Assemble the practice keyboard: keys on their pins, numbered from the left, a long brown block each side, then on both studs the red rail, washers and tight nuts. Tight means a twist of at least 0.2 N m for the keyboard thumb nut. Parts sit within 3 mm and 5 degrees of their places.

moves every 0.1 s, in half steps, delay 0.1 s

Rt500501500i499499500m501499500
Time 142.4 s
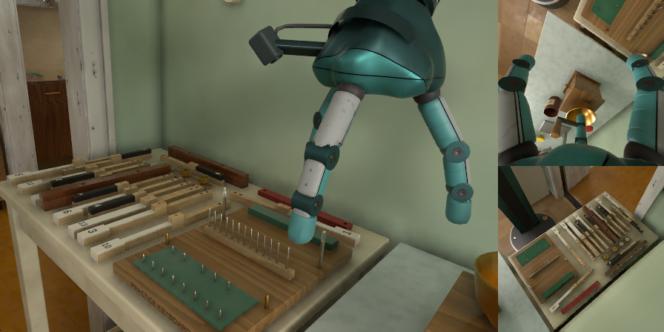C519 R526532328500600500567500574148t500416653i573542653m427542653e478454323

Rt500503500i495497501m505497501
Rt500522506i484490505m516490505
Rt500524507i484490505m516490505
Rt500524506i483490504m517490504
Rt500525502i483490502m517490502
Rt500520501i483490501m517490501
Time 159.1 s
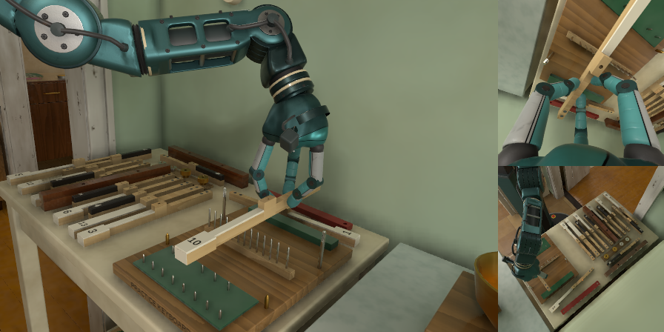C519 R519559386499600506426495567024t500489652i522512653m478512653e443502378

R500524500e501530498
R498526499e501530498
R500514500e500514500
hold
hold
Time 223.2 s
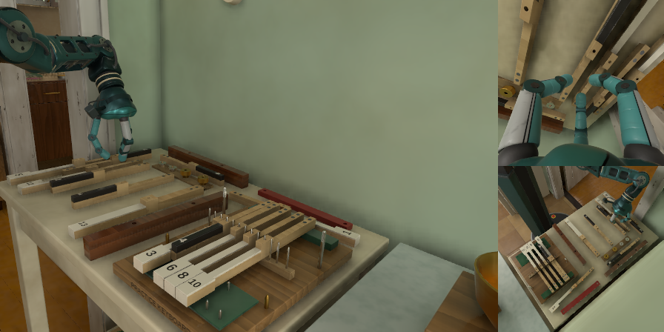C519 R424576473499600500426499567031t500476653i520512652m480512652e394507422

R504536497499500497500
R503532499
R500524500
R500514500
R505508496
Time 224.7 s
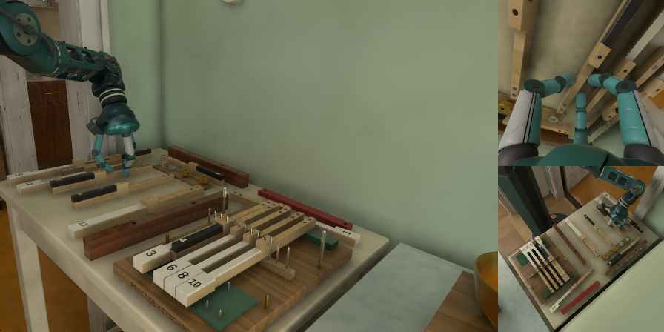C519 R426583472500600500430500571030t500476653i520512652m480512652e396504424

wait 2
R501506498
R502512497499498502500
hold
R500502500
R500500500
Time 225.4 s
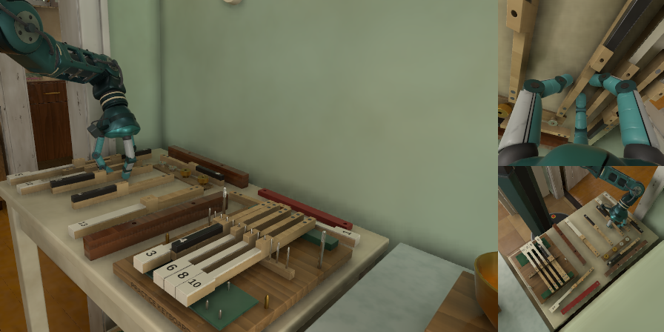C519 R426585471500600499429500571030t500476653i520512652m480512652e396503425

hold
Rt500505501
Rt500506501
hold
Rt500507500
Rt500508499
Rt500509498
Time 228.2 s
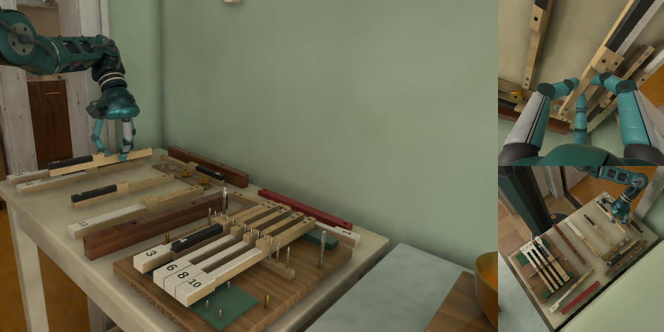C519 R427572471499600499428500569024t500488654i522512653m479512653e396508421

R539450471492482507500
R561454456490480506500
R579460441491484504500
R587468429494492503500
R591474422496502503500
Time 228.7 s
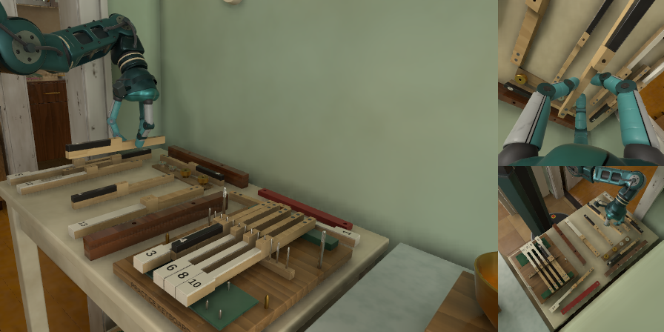C519 R444560458495600492419501558024t500488654i522512653m479512653e404511414

R589478421497506501500
R587480420500510500500
R587482422501512498500
R587482420504512497500
R586484419504510497500
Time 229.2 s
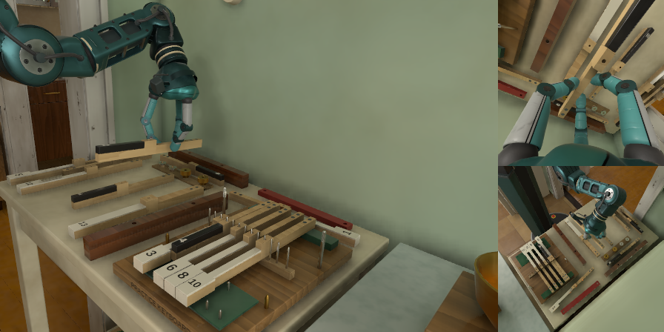C519 R468555436494600493424500565024t500488654i522512653m479512653e416513404

R587486418503508495500
R587488418504508493500
R584494418504506493500
R580502421506502494500
R570516431506498494500
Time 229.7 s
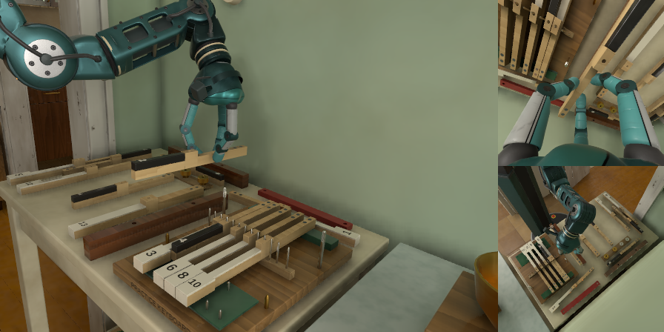C519 R492553414498600498428500570024t500488654i522512653m479512653e427512393

R554532443506494494500
R532546467
R511550488504496497500
R501532498501498498500
R497512501
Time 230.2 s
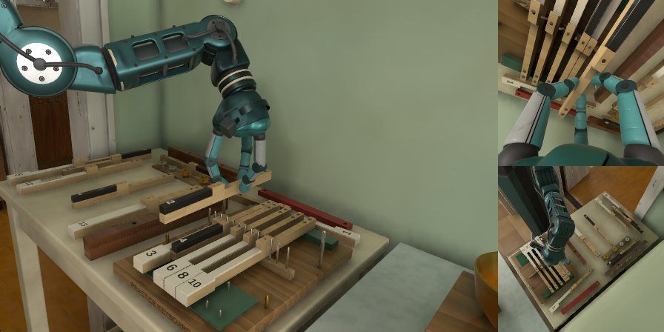C519 R500563406500600502426499567024t500488654i522512653m479512653e429513387

R499500502
hold
hold
hold
R500504500
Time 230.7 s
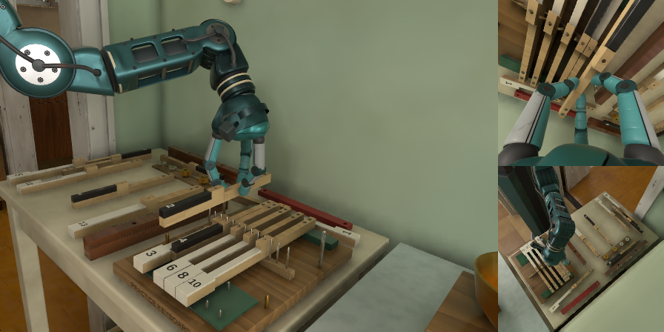C519 R500563406501600501426500567024t500488654i522512653m479512653e428513387

R500510500
R500510500
R500510500
R500508500
R500508500
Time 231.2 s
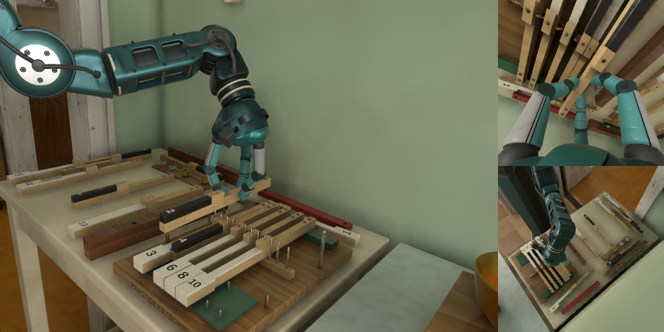C519 R500566406501600501426500567024t500488654i522512653m479512653e428513387

R499506502
R496504503
R497504501
R498504499
R500506500
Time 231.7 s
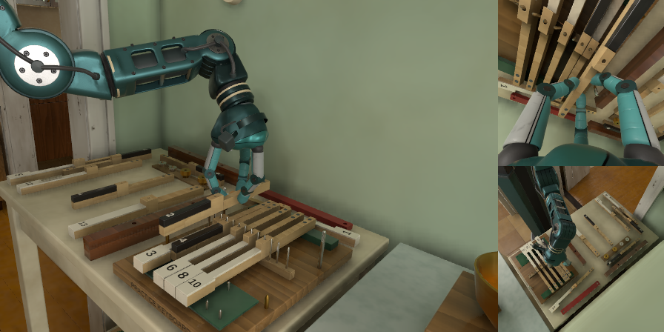C519 R500567406501600501426500567024t500488654i522512653m479512653e428514387

R500506500
R502508501
R503510499
R501510498
R501510498
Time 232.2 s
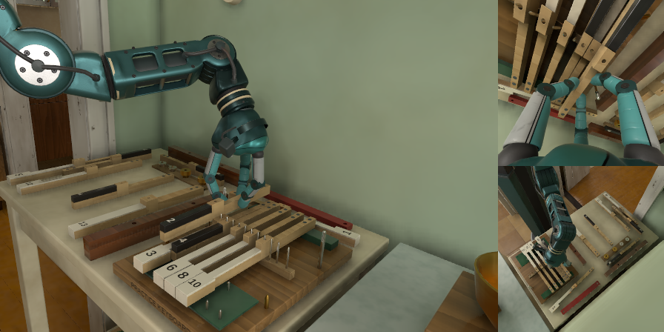C519 R500570406501600501426500567024t500488654i522512653m479512653e428514387

R500512500
R500510500
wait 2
R500500500
hold
Rt500499498i505503500m495503500
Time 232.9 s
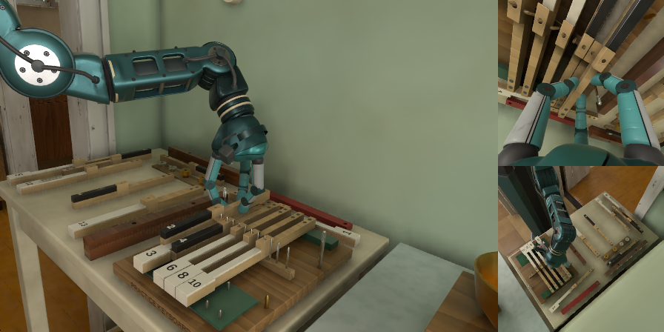C519 R500572406501600501426500567024t500488654i522512653m479512653e428514387

Rt500495499i504502499m496502499
Rt500495499i504502499m496502499
Rt500495499i504502499m496502499
Rt500495500i505503500m496503500
Rt500499500i503502500m497502501
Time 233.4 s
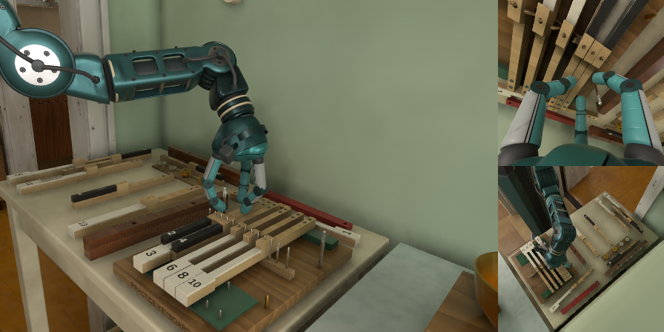C519 R500572406501600501426500567036t500482652i526515652m474515651e428514387

Rt500501500
Rt500503500
hold
hold
Rt500501500
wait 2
R500496500
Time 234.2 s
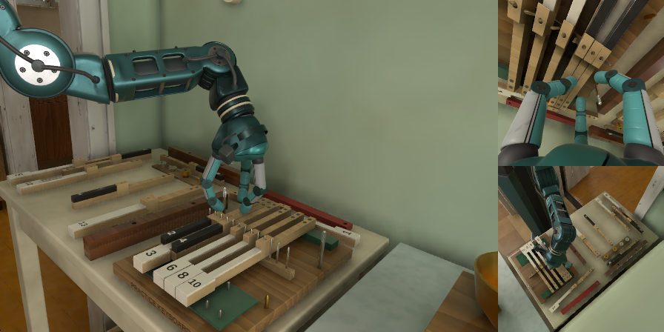C519 R500572406501600501426500567038t500484653i529517652m471517652e428514387

R500482500e498484499
R500464500e498468499
R500454500e498460499
R498454499e498462499
R498460499e498462499
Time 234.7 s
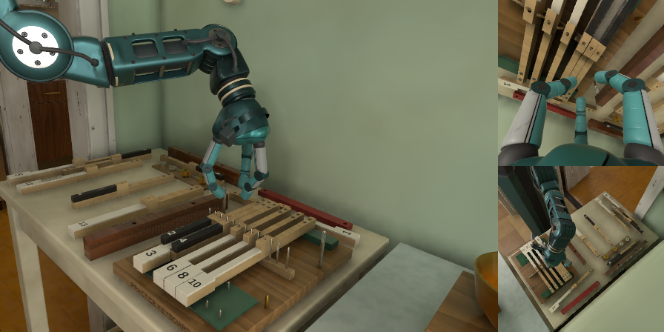C519 R500562406501600501426500567038t500484653i529517652m471517652e428506387

R500470500e498462499
R500484500e500470500
hold
hold
hold
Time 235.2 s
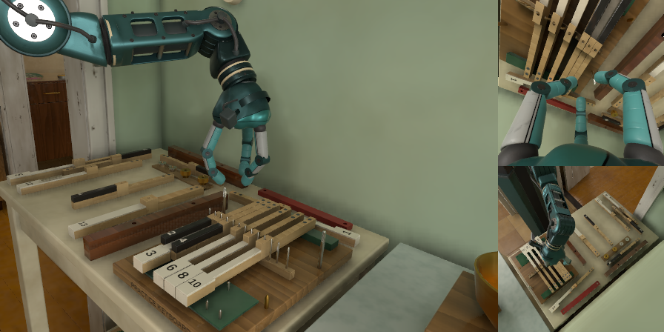C519 R500558406501600501426500567038t500484653i529517652m471517652e428500387

hold
R475502511499502502500t500493500i499499500m502499500
R447504526499504502500i494496500m506496500
R423506535496504503500t500495500i499499500m501499500
R411506540496504503500t500503498i495497498m505497498
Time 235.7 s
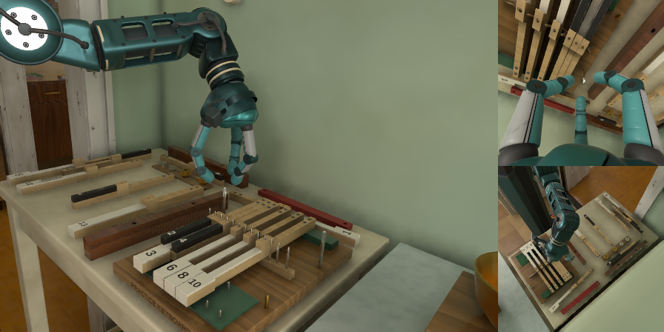C519 R490559410499600500427500569037t500478653i526515652m475515653e422504388

R400506545496504503500t500499500i498499500m502499500
R392506546i496498500m504498500
R390508546
R390508546500498500500i497498500m503498500
R390510546500496500500t500504498i496498498m505497498
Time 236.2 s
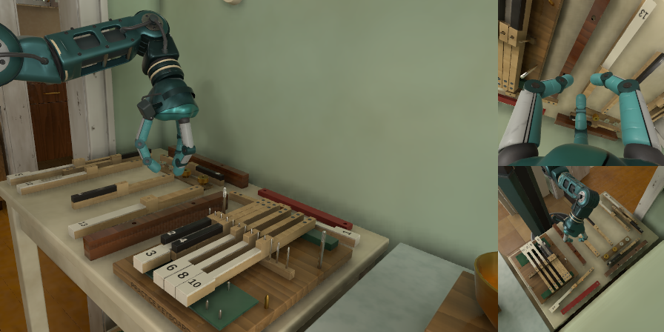C519 R461561423500600498428501570032t500477652i522513652m478513652e404513389

R390510546502494501500t500509496i490494495m510494495
R392514546502494501500t500501500i499500500m501500500
R396518543502494501500t500501500i497498500m503498500
R409526536t500494502i504502503m495503503
R426534530503500502500t500496501
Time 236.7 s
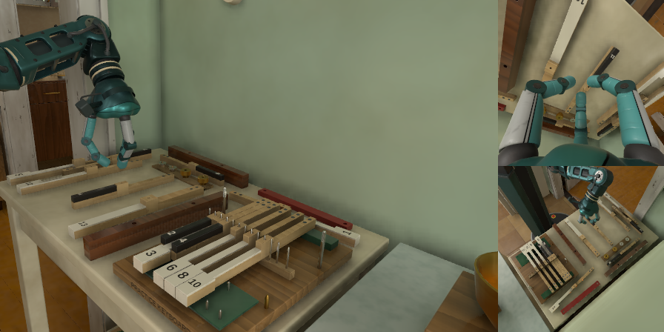C519 R433566434501600499425501566022t500481651i517510651m483510651e390517388

R451544519503502502500
R473546508502504501500
R489530503
hold
hold
